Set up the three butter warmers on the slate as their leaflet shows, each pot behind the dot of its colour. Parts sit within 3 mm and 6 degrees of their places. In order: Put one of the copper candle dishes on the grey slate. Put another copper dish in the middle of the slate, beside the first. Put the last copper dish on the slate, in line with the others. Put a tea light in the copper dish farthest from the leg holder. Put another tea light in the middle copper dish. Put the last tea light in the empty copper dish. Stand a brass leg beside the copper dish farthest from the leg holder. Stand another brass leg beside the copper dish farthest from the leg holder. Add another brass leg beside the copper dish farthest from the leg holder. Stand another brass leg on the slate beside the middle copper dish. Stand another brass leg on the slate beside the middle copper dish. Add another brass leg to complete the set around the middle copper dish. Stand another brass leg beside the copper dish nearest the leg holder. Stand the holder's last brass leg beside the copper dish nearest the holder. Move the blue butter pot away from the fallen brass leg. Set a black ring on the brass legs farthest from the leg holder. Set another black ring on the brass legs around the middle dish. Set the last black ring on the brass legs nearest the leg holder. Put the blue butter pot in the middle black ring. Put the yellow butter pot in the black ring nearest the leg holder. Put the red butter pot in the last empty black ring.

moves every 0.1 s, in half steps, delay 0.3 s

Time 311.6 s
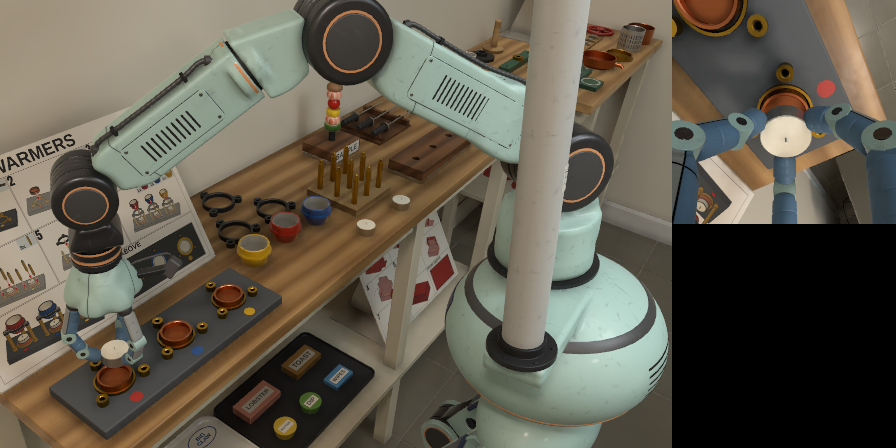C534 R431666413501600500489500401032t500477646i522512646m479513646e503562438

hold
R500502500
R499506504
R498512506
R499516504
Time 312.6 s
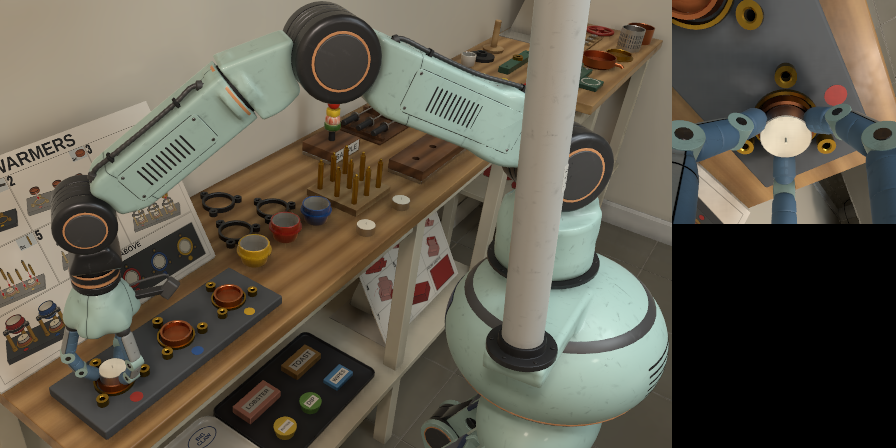C534 R430673414500600500489500401032t500477646i522512646m479512646e501566437

Rt500501500i499500500m501500500
Rt500498500i502501500m498501500
R500506500t500496500i504502500m496502500
Rt500490500i509505501m492505500
Rt500490500i511506501m492505500
Rt500494499m496503500
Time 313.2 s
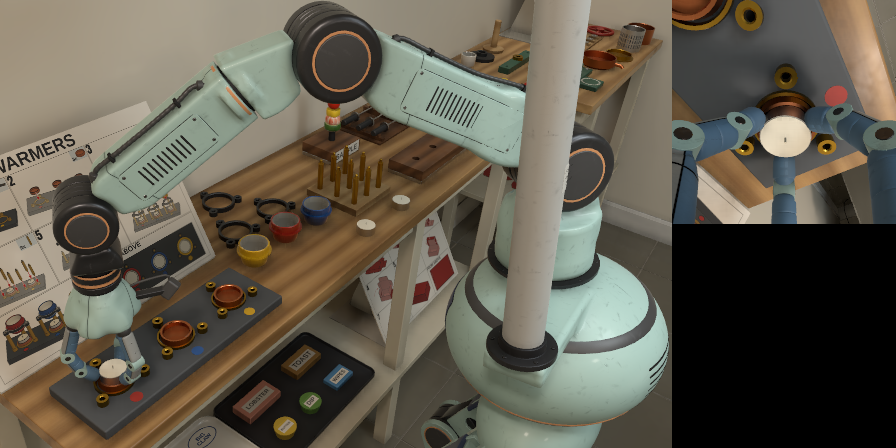C534 R430673414500600500489499401035t500476647i522513646m477513647e501566437

Rt500498500i502501500
R500488500
R502468501i498499500m500499500
R515456517
R537456543
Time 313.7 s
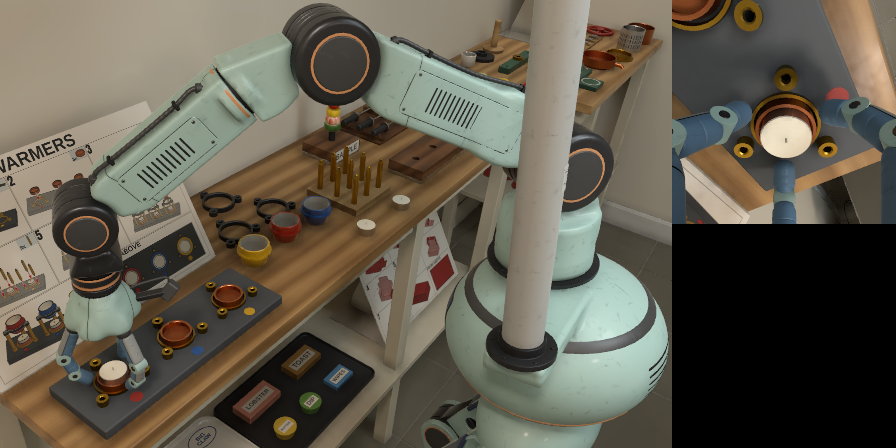C534 R430674414500600500489500401055t500465646i532519646m470518646e500566437

R555468565
R565484579
R570494582501500498500
R571496584
R571498584
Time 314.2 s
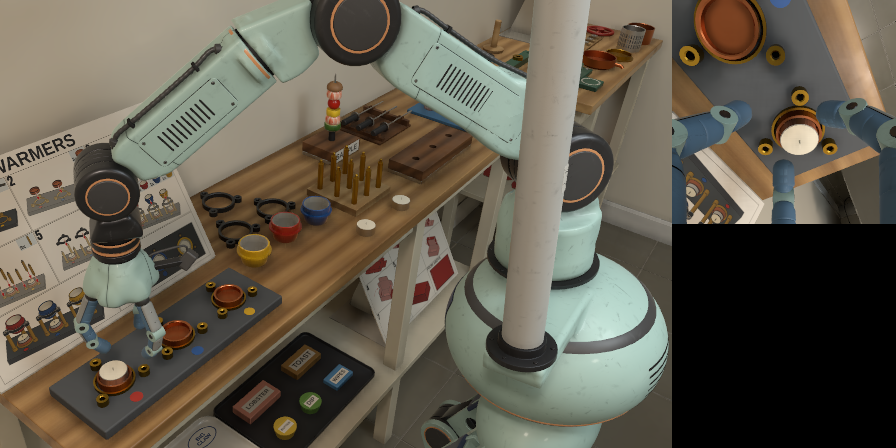C534 R437664422499600500489500401054t500465647i530518646m470517646e507554443

R571498584
R571496584
R571496584
R571498581
R571498584
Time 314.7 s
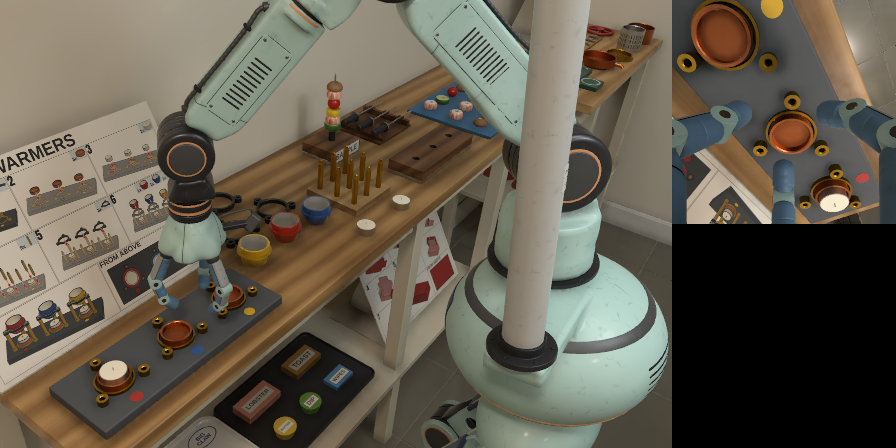C534 R457663444499600500489500401054t500465647i530518646m470517646e518539455

R571498584
R571498584
R571498584
R571496584
R571496584
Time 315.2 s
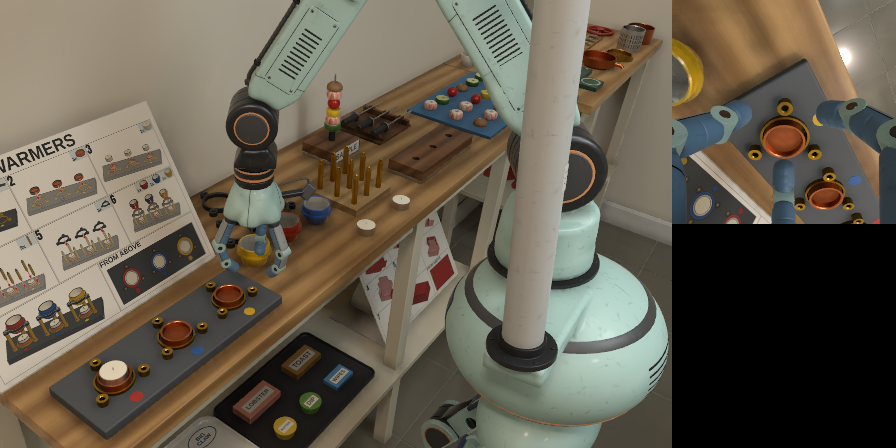C534 R477663466499600500489500401054t500465647i530518646m470517646e529531466

R571498584
R570498582
R571498584
R570496585
R570498585
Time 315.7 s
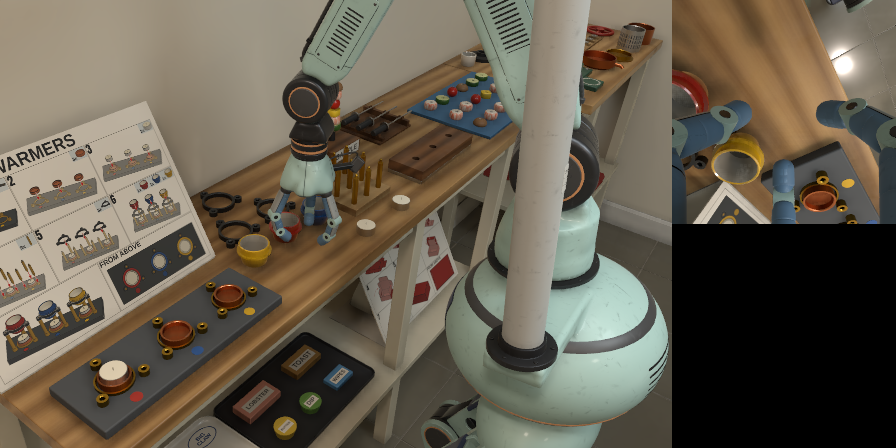C534 R497662489500600500489500401054t500465647i530518646m470517646e540525475

R567502583
R565510579
R553526561
R529544534
R510542513
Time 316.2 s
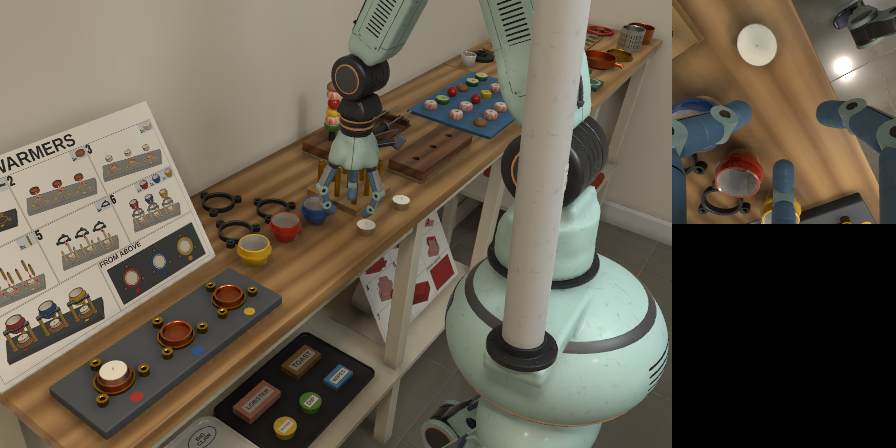C534 R517662511500600500489500401054t500465647i530518646m470517646e549524483

R502522504
hold
hold
hold
R499518502
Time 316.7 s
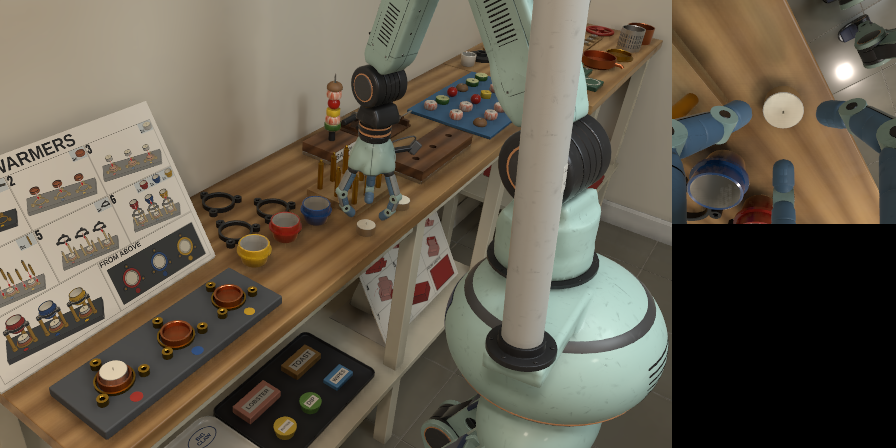C534 R525670520500600500489500401054t500465647i530518646m470517646e547528492

R500538500
R500544500
R500538500
R500524500
hold
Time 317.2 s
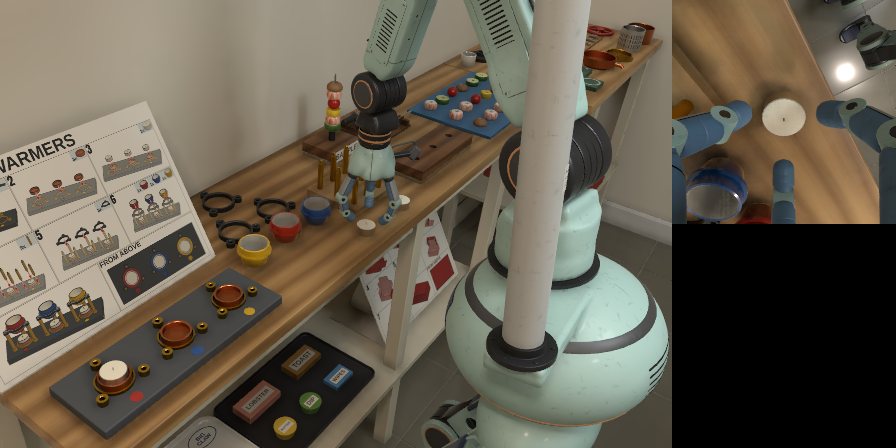C534 R525674520501600500489500401054t500465647i530518646m470517646e544530495

hold
hold
Rt500505500i496498500m504498500
hold
Rt500505500i496498500m504498500
Rt500505500i496498500m504498500
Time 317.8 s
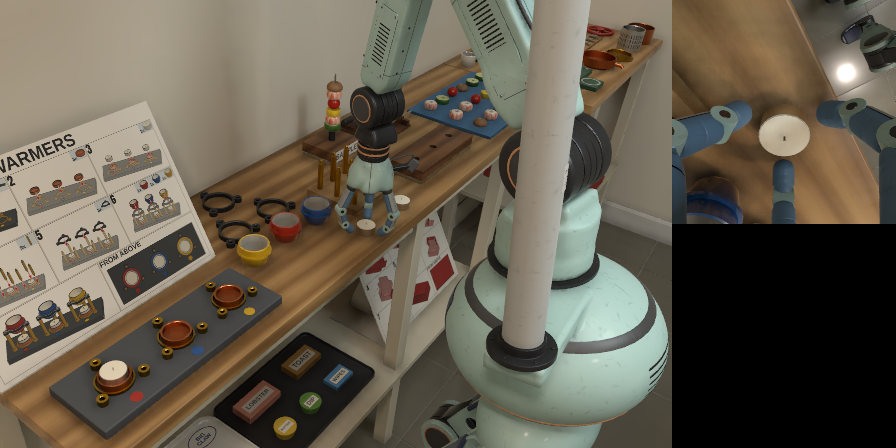C534 R525679520500600500489500401054t500465647i530518646m470517646e541534498

Rt500505500i496498500m504498500
Rt500505500i496497500m504498500
Rt500505500i496497500m504498500
Rt500505500i496497500m504498500
Rt500503499i497498499m503498499
